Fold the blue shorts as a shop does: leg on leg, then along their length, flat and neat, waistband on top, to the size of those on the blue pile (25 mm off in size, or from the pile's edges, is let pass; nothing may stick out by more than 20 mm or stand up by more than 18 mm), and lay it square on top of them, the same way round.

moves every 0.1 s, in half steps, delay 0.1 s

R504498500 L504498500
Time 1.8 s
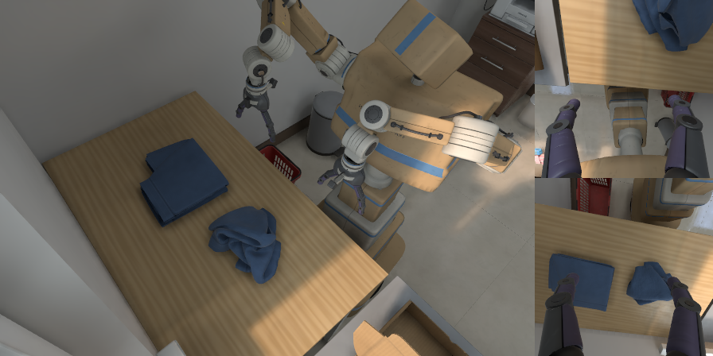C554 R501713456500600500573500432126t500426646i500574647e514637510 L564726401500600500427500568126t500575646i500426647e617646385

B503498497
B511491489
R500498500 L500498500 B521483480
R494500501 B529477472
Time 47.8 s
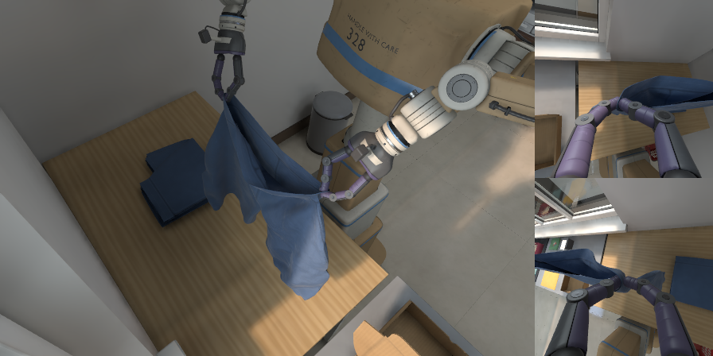C554 R482653421491577436432542560000t500491643i500506642e481583518 L536653355437577486447471580000t500501641i500491648e627589340

hold
hold
hold
hold
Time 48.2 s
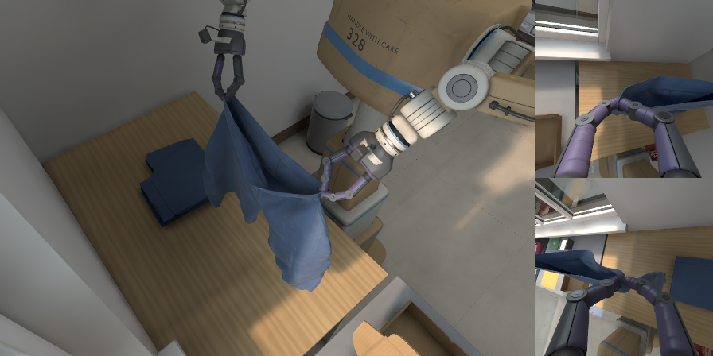C554 R482653421491577436432542560000t500491643i500506642e481583518 L536653355437577486447471580000t500501641i500491648e627589340

hold
hold
hold
hold
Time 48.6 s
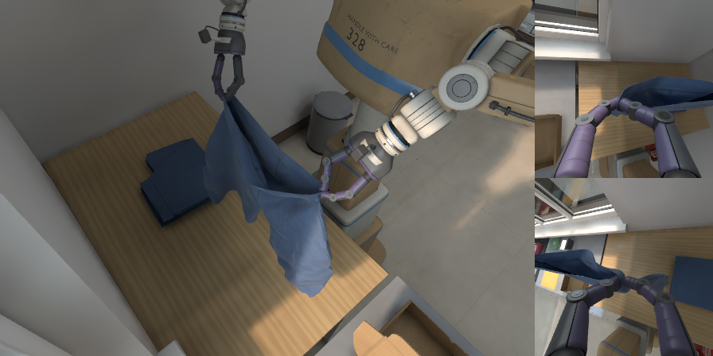C554 R482653421491577436432542560000t500491643i500506642e481583518 L536653355437577486447471580000t500501641i500491648e627589340

hold
hold
hold
hold
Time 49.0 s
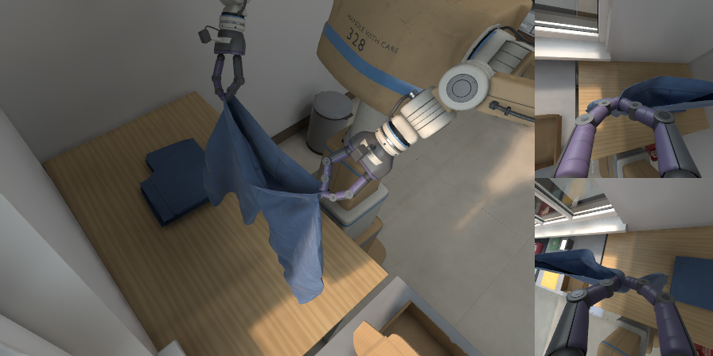C554 R482653421491577436432542560000t500491643i500506642e481583518 L536653355437577486447471580000t500501641i500491648e627589340

hold
hold
hold
hold
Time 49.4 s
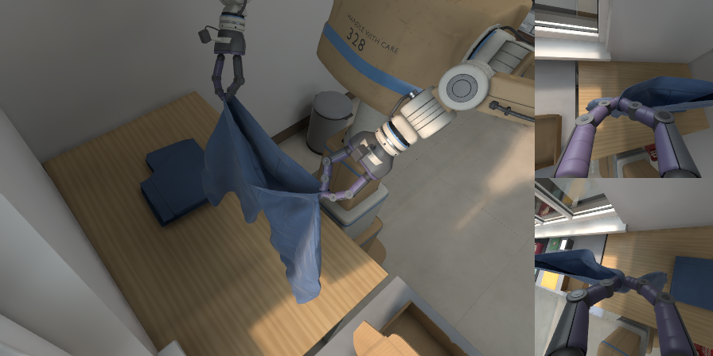C554 R482653421491577436432542560000t500491643i500506642e481583518 L536653355437577486447471580000t500501641i500491648e627589340

hold
hold
hold
hold
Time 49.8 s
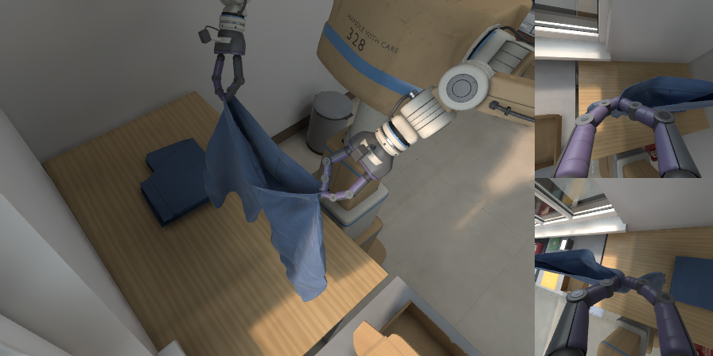C554 R482653421491577436432542560000t500491643i500506642e481583518 L536653355437577486447471580000t500501641i500491648e627589340

hold
hold
hold
hold
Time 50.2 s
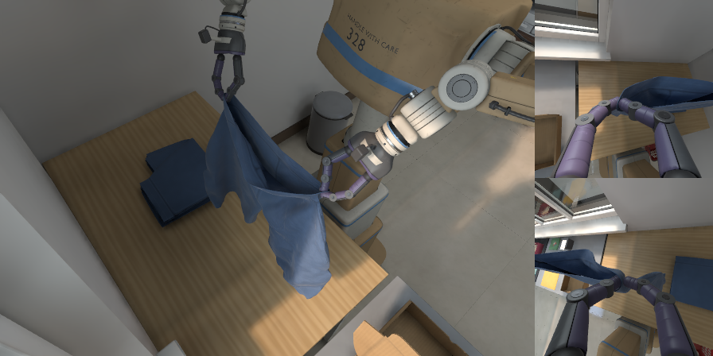C554 R482653421491577436432542560000t500491643i500506642e481583518 L536653355437577486447471580000t500501641i500491648e627589340

hold
hold
hold
hold
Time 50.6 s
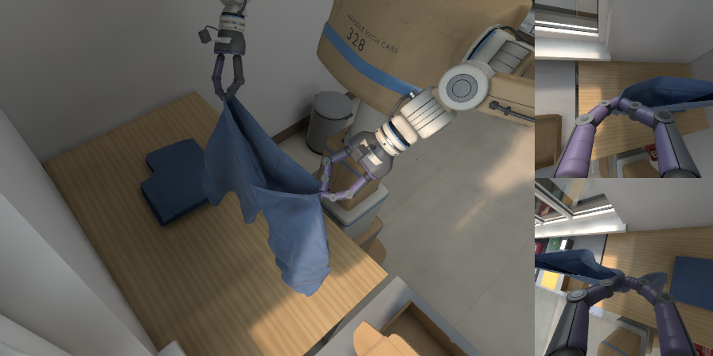C554 R482653421491577436432542560000t500491643i500506642e481583518 L536653355437577486447471580000t500501641i500491648e627589340

hold
hold
hold
hold
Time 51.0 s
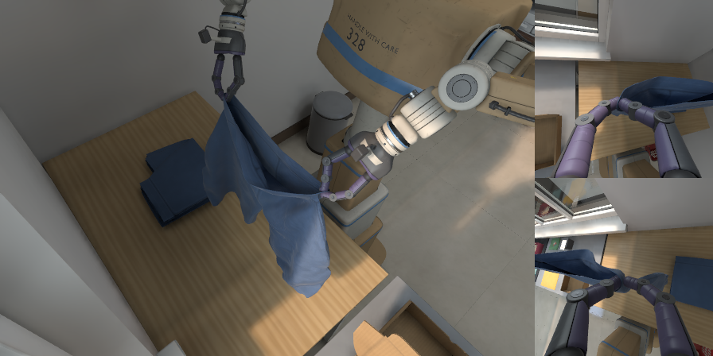C554 R482653421491577436432542560000t500491643i500506642e481583518 L536653355437577486447471580000t500501641i500491648e627589340

hold
hold
hold
hold
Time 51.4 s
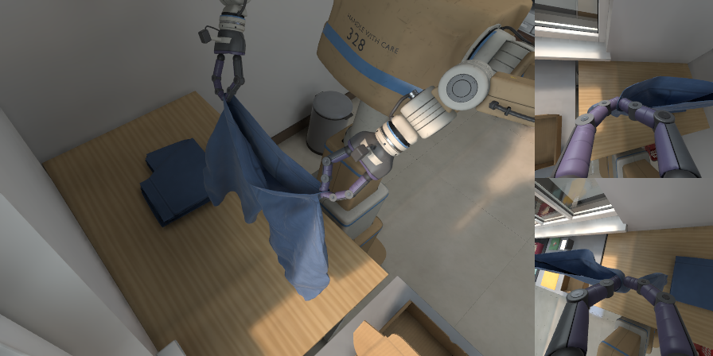C554 R482653421491577436432542560000t500491643i500506642e481583518 L536653355437577486447471580000t500501641i500491648e627589340

hold
hold
hold
hold
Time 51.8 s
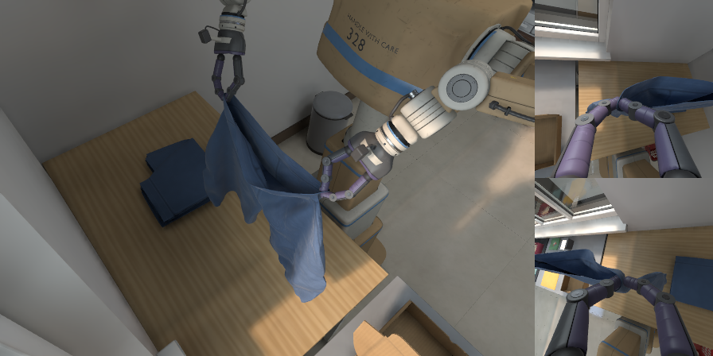C554 R482653421491577436432542560000t500491643i500506642e481583518 L536653355437577486447471580000t500501641i500491648e627589340

hold
hold
hold
hold
hold
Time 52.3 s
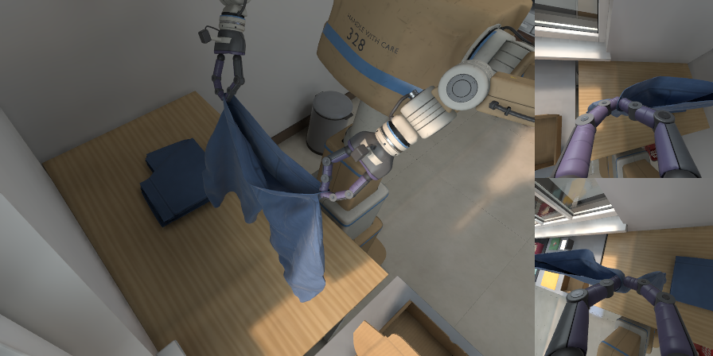C554 R482653421491577436432542560000t500491643i500506642e481583518 L536653355437577486447471580000t500501641i500491648e627589340

hold
hold
hold
hold
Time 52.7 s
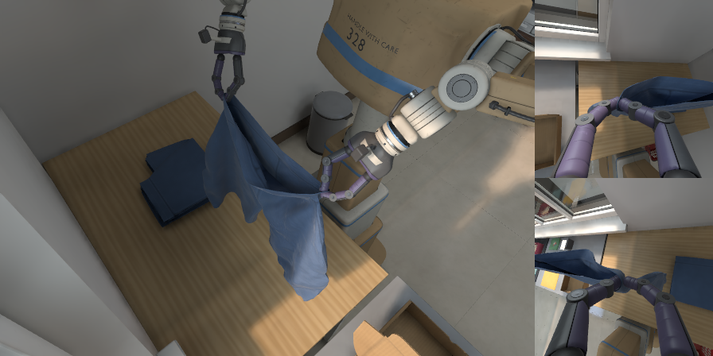C554 R482653421491577436432542560000t500491643i500506642e481583518 L536653355437577486447471580000t500501641i500491648e627589340

hold
hold
hold
hold
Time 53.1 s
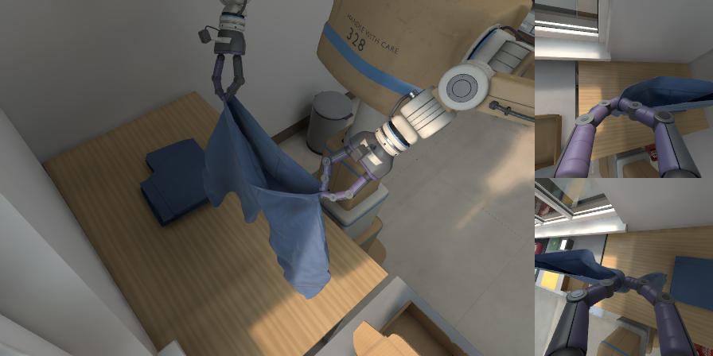C554 R482653421491577436432542560000t500491643i500506642e481583518 L536653355437577486447471580000t500501641i500491648e627589340

hold
hold
hold
hold
hold
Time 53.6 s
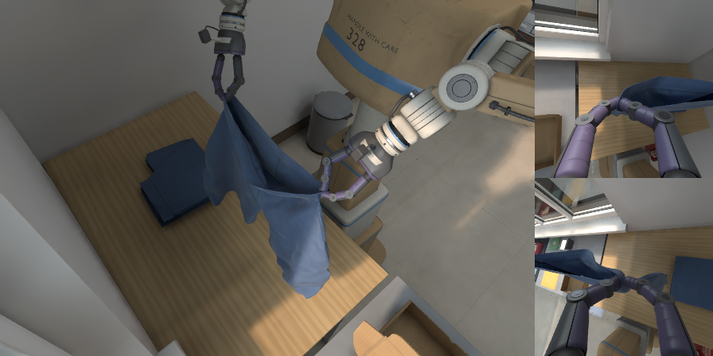C554 R482653421491577436432542560000t500491643i500506642e481583518 L536653355437577486447471580000t500501641i500491648e627589340

hold
hold
hold
hold
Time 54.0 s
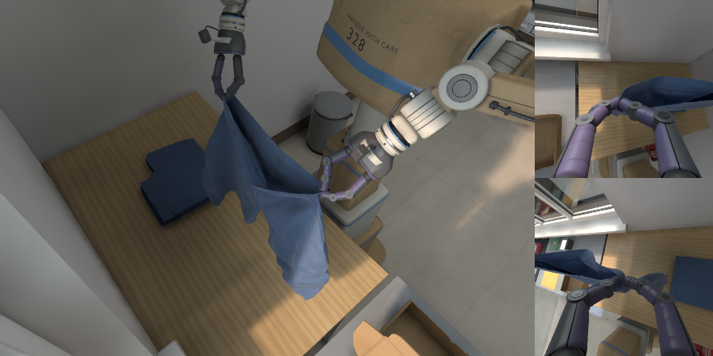C554 R482653421491577436432542560000t500491643i500506642e481583518 L536653355437577486447471580000t500501641i500491648e627589340

hold
hold
hold
hold
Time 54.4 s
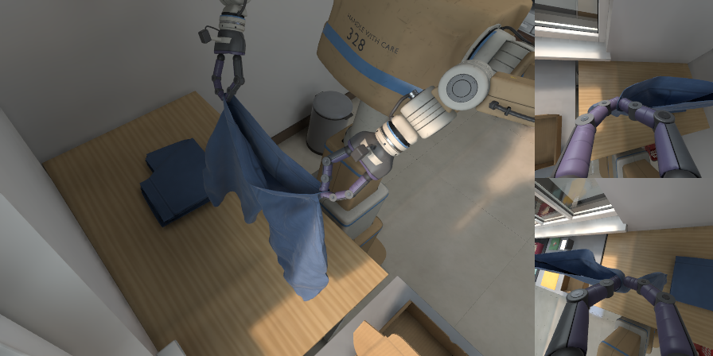C554 R482653421491577436432542560000t500491643i500506642e481583518 L536653355437577486447471580000t500501641i500491648e627589340

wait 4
R504486500 L501512506506498504500
R508474498499498498500 L499526512514496507500
R509468496500498496500 L499534512519494507500
R511468495500498496500 L499534512519494507500
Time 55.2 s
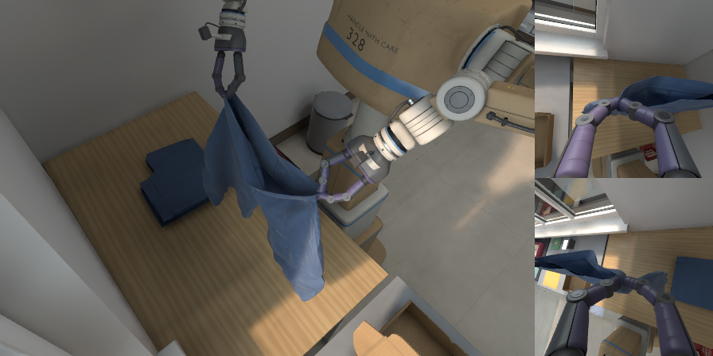C554 R483650420493577436431543559000t500491643i500506642e481582518 L535657357435576490446464576000t500501641i500491648e627592339

R512468497498498496500 L497534512517496508500
R510468498498498496500 L499534512517496508500
R508468498500498496500e509484496 L499534512518494509500
R510468498500498496500 L497532512519494509500
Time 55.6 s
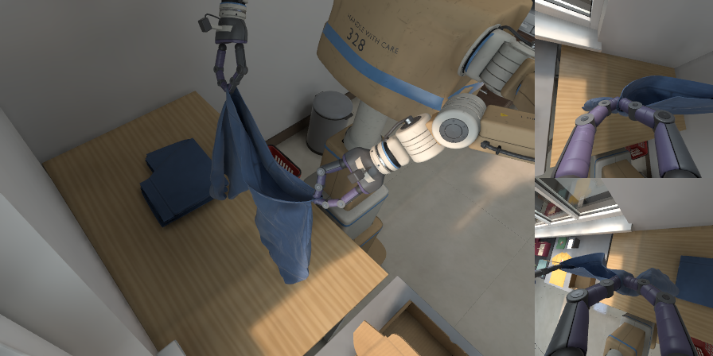C554 R485644419496577436432545558000t500491643i500506642e483579518 L534665359432573497445452569000t500501641i500491648e629600336

R511468495 L498534514519496507500
R509468496498500496500 L497534512519494507500
R510468498500498496500 L497532512518494509500
R510468498500498496500 L498534514518496509500e512534497
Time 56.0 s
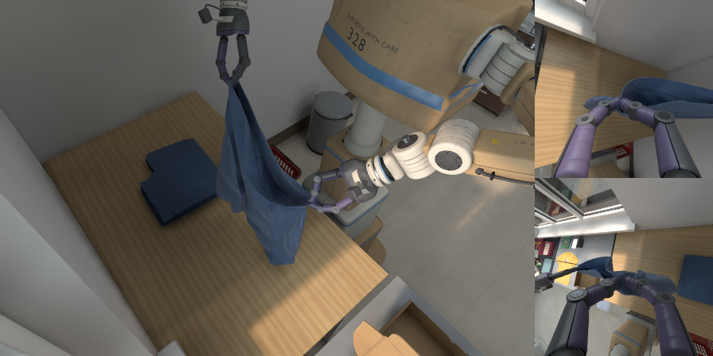C554 R487638418499577436433547557000t500491643i500506642e485576518 L533673361428569503445440559000t500501641i500491648e631608335

R510468498500498496500 L500534513517496508500
R510470498498498496500 L498534514517496508500
R512476497498498496500 L492530521515498509500
R514480496 L487528528514502507500
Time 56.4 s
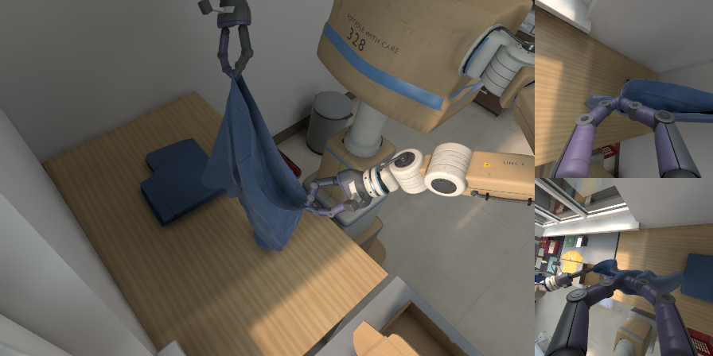C554 R489632416502577436433549556000t500491643i500506642e486574518 L532681364424564509448431549000t500501641i500491648e633615334

R513482494501500497500 L483524530512506508500
R514484496 L483522530512506508500
R515484495499500498500 L485524529512506508500
R515482495499498498500 L484526532510506508500
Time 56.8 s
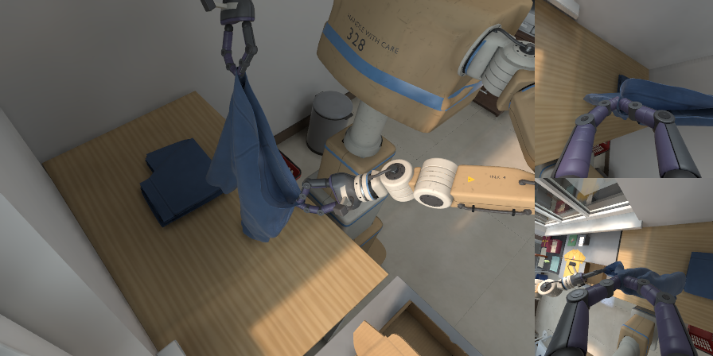C554 R491629415503577436434550557000t500491643i500506642e487573516 L528686370421559518453424544000t500501641i500491648e631622335

R515482495499498498500 L485524534510504508500
R515482495 L486524531512504508500
R515482495499500498500 L484524532512506508500
R515484495500500496500 L483524530512506508500
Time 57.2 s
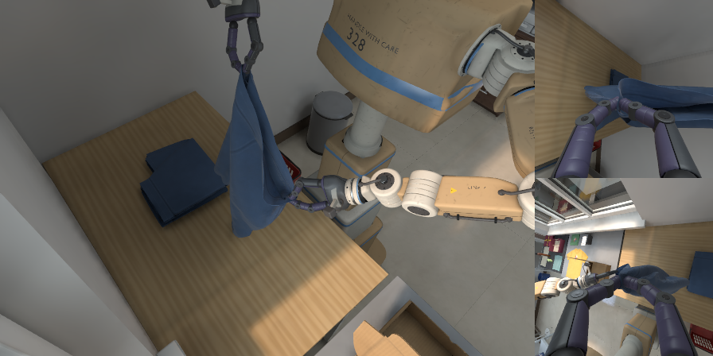C554 R494627413504577436434550556000t500491643i500506642e488571515 L524691375419554524458419540000t500501641i500491648e627629336

R514484496 L485524529512504508500
R515484495499498498500 L486524531510504508500
R515484495499498498500 L486524531510504508500
R514484496 L485522529510504508500
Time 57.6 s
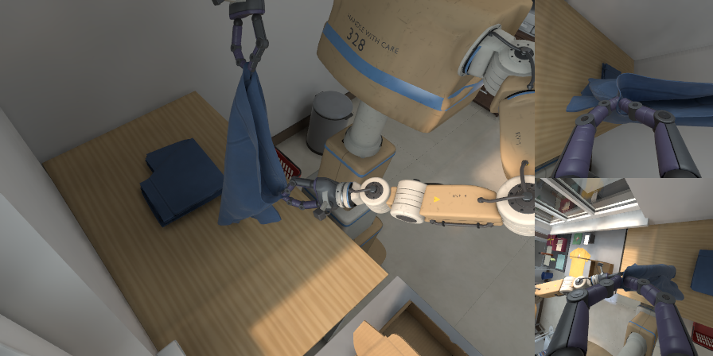C554 R497624411507577436435552555000t500491643i500506642e489570513 L520698382417546533465413533000t500501641i500491648e623637338

R508488498 L491514519
L499504507503502501500
L501498502
hold
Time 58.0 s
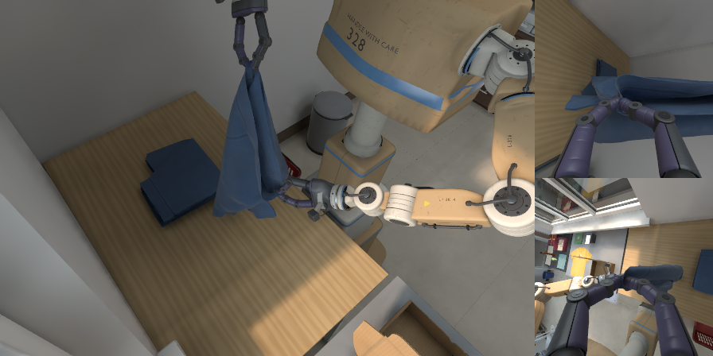C554 R498622410507577436435552555000t500491643i500506642e490569512 L518700385417542536468410530000t500501641i500491648e621641340

hold
hold
R503496503
hold
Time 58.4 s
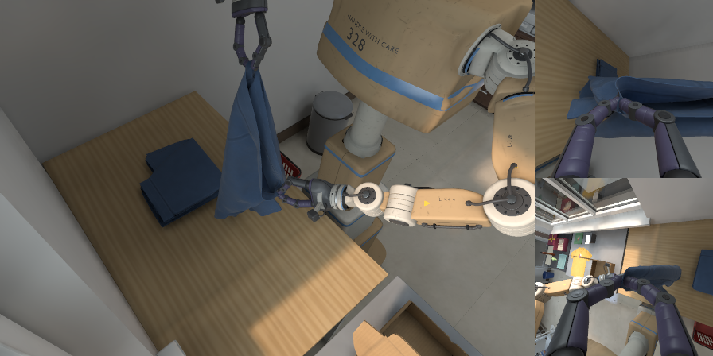C554 R498622410507577436435552555000t500491643i500506642e490569512 L518700385417542536468410530000t500501641i500491648e620641340

hold
hold
hold
hold
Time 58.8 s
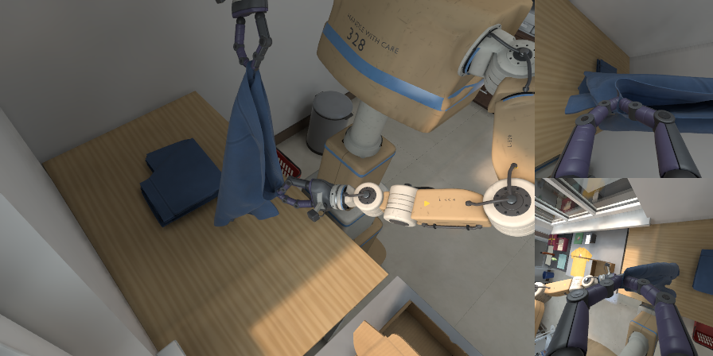C554 R498622410507577436435552555000t500491643i500506642e490569512 L518700385417542536468410530000t500501641i500491648e620641340

hold
hold
R502496504
hold
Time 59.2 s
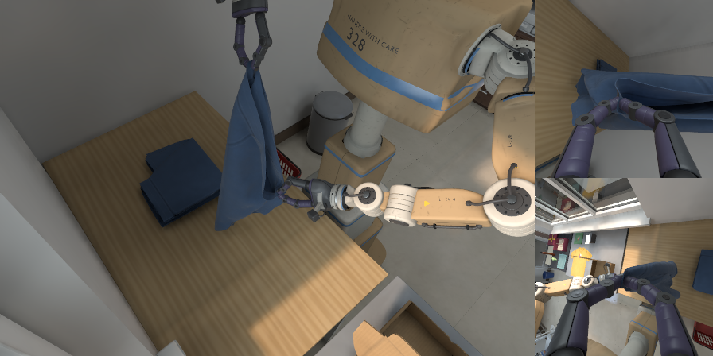C554 R498622410507577436435552555000t500491643i500506642e490569512 L518700385417542536468410530000t500501641i500491648e621641340

hold
hold
hold
hold
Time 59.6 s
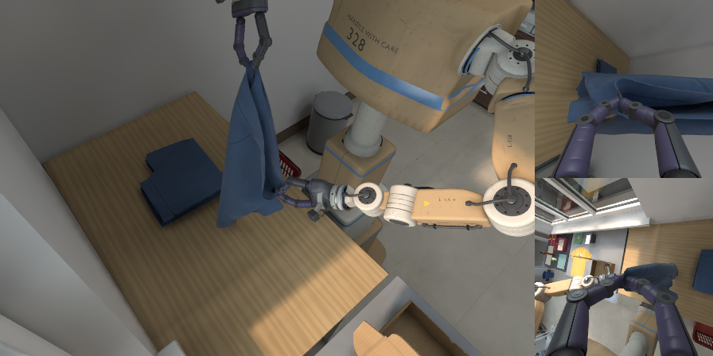C554 R498622410507577436435552555000t500491643i500506642e490569512 L518700385417542536468410530000t500501641i500491648e621641340

hold
hold
hold
hold
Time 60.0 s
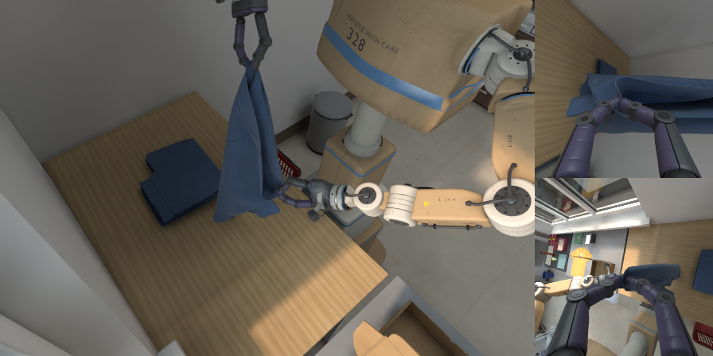C554 R498622410507577436435552555000t500491643i500506642e490569512 L518700385417542536468410530000t500501641i500491648e620641340

hold
hold
hold
hold
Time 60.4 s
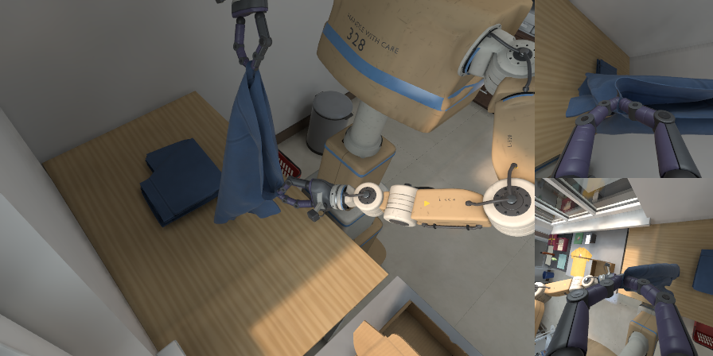C554 R498622410507577436435552555000t500491643i500506642e490569512 L518700385417542536468410530000t500501641i500491648e620641340

hold
hold
hold
hold
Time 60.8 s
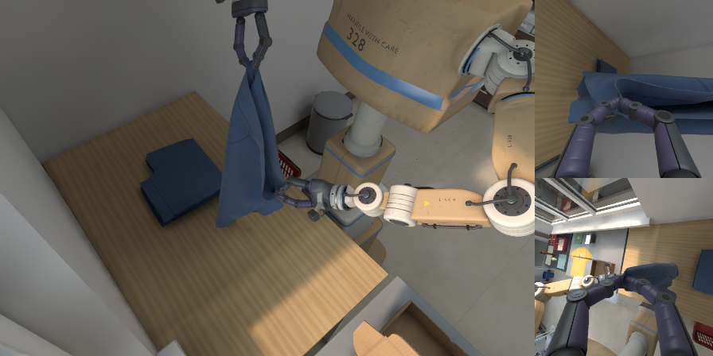C554 R498622410507577436435552555000t500491643i500506642e490569512 L518700385417542536468410530000t500501641i500491648e620641340

hold
hold
hold
hold
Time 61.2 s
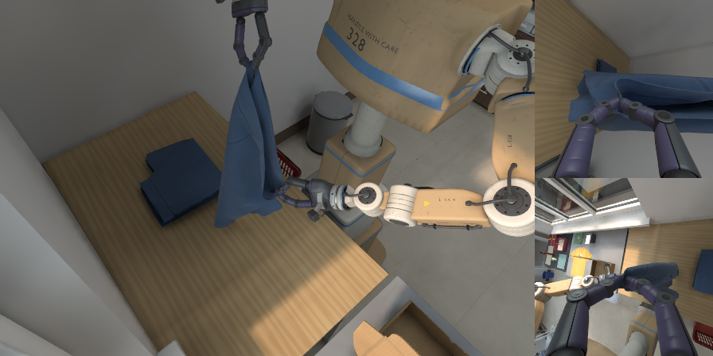C554 R498622410507577436435552555000t500491643i500506642e490569512 L518700385417542536468410530000t500501641i500491648e620641340

hold
hold
hold
hold
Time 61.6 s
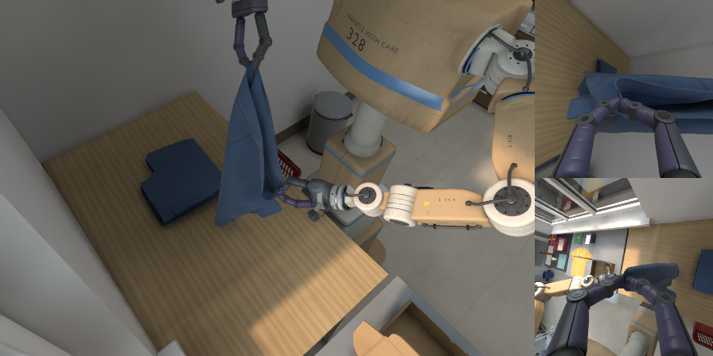C554 R498622410507577436435552555000t500491643i500506642e490569512 L518700385417542536468410530000t500501641i500491648e620641340

hold
hold
hold
hold
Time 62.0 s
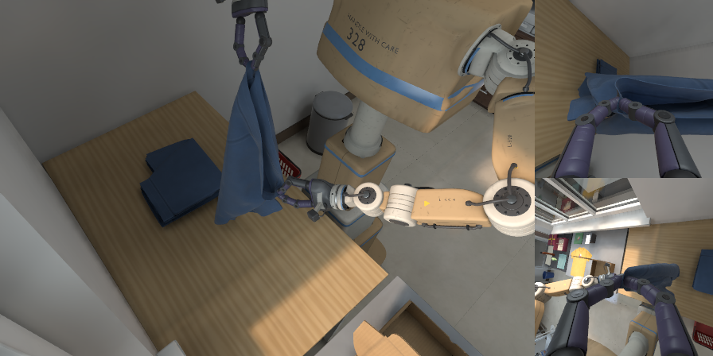C554 R498622410507577436435552555000t500491643i500506642e490569512 L518700385417542536468410530000t500501641i500491648e620641340

hold
hold
hold
hold
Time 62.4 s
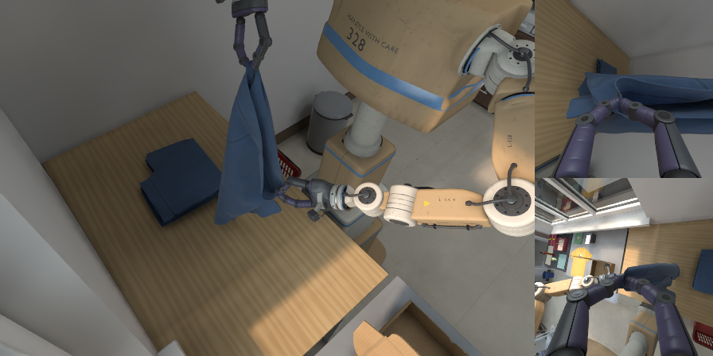C554 R498622410507577436435552555000t500491643i500506642e490569512 L518700385417542536468410530000t500501641i500491648e620641340

hold
hold
hold
hold
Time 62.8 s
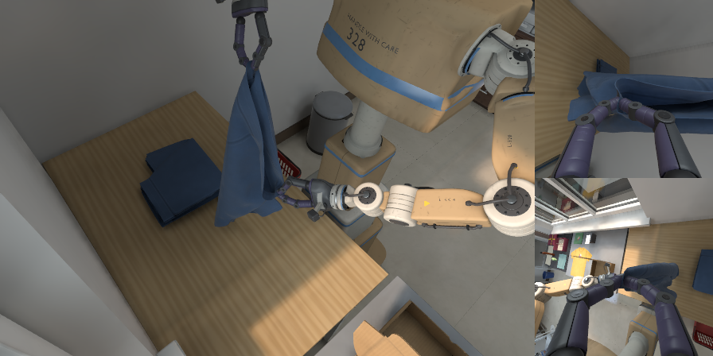C554 R498622410507577436435552555000t500491643i500506643e490569512 L518700385417542536468410530000t500501641i500491648e620641340

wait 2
L501500502t500479486i500546462
L502504499t500487493i500535475
L502504499t500504501i500512492
L502504499t500513505i500497498
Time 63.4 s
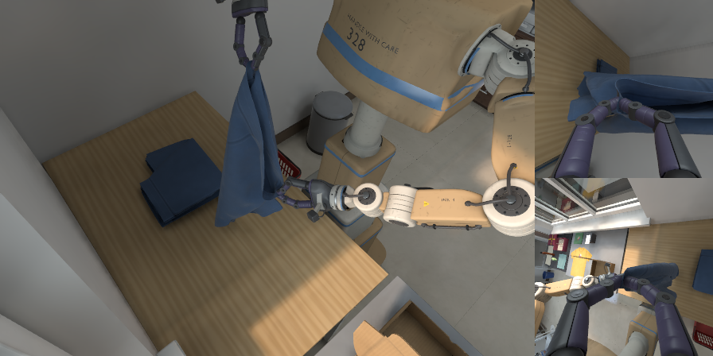C554 R498622410507577436435552555000t500491643i500507643e490569512 L518701385417542536468410530000t500501641i500491648e620642340

L500502500t500521506i500489499
L500502500i500492499
L502502499t500515501i500487500
L502502499t500504500i500494500
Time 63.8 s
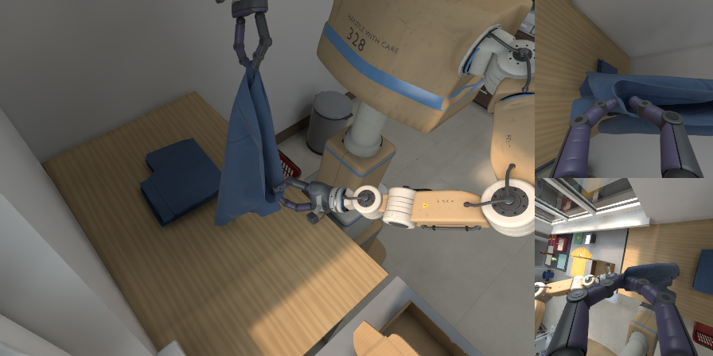C554 R498622410507577436435552555000t500491643i500507643e490569512 L518702385417542536468410530018t500519646i500484646e620642340

L502502499t500506499i500491500
L500502500t500503500
hold
hold
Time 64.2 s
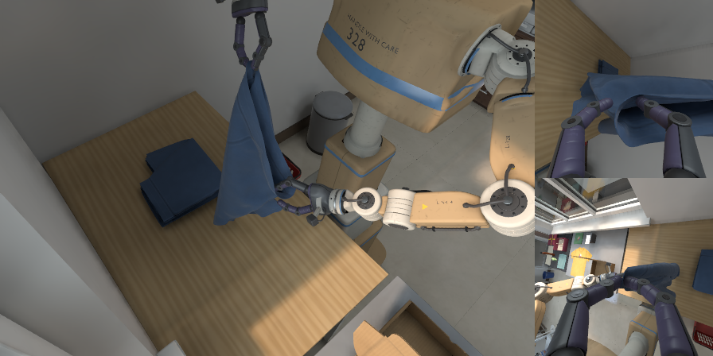C554 R498622410507577436435552555000t500491643i500507643e490569512 L518703384417542536468410530035t500526646i500475646e620643340

hold
hold
hold
hold
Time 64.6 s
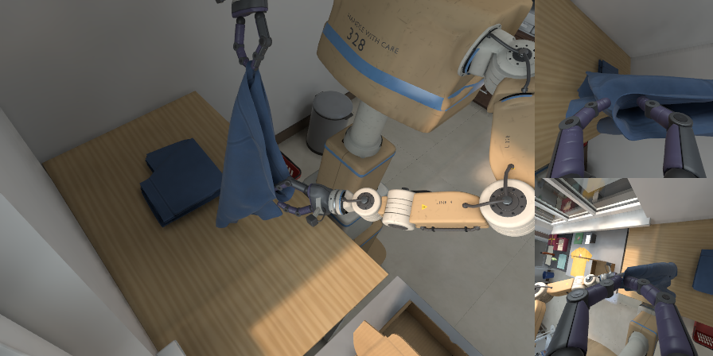C554 R498622410507577436435552555000t500491643i500507643e490569512 L518704384417542536468410530038t500527646i500473646e620643340

hold
hold
hold
hold
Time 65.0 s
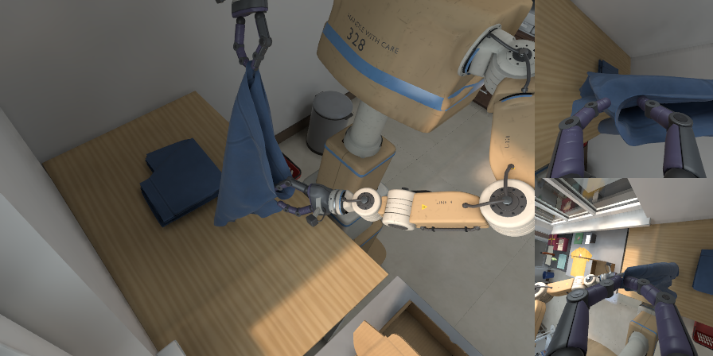C554 R498622410507577436435552555000t500491643i500507643e490569512 L518704384417542536468410530038t500527646i500473646e620643340

hold
hold
hold
hold
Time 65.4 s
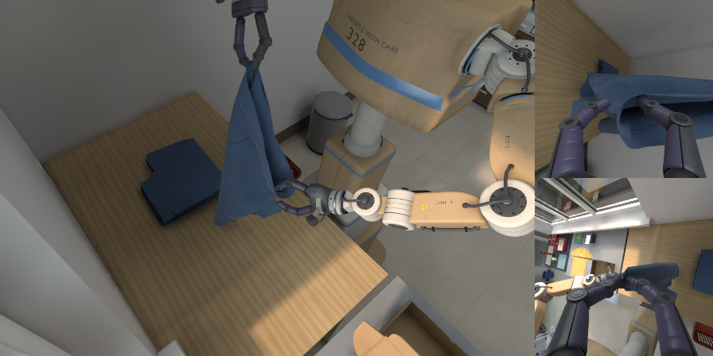C554 R498622410507577436435552555000t500491643i500507643e490569512 L518704384417542536468410530038t500527646i500473646e620643340

hold
hold
hold
hold
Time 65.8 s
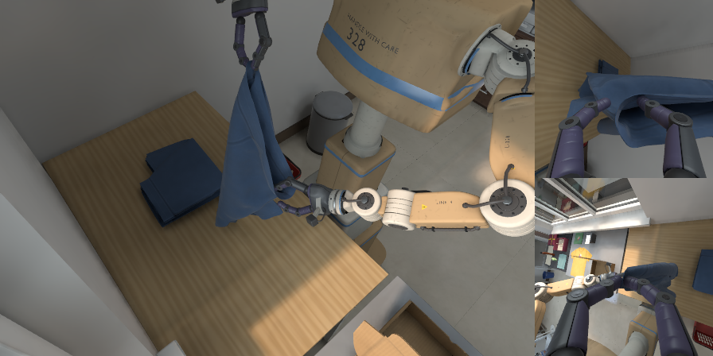C554 R498622410507577436435552555000t500491643i500507643e490569512 L518704384417542536468410530038t500527646i500473646e620643340

hold
hold
hold
hold
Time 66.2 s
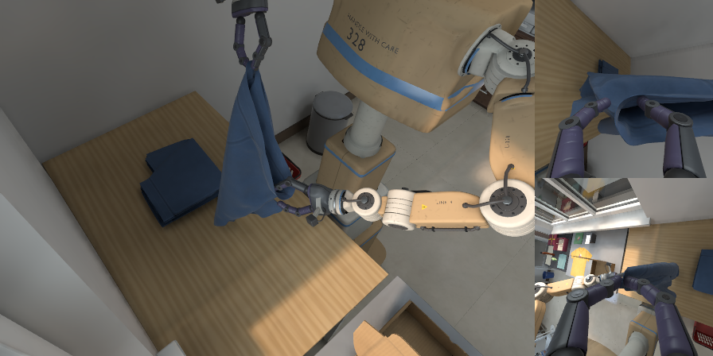C554 R498622410507577436435552555000t500491643i500507643e490569512 L518704384417542536468410530038t500527646i500473646e620643340

hold
hold
hold
hold
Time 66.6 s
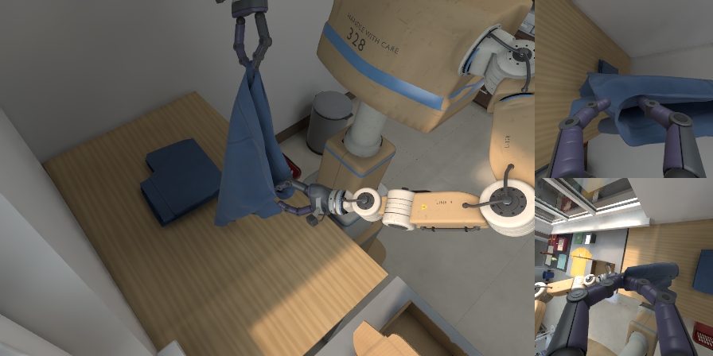C554 R498622410507577436435552555000t500491643i500507643e490569512 L518704384417542536468410530038t500527646i500473646e620643340

hold
hold
hold
hold
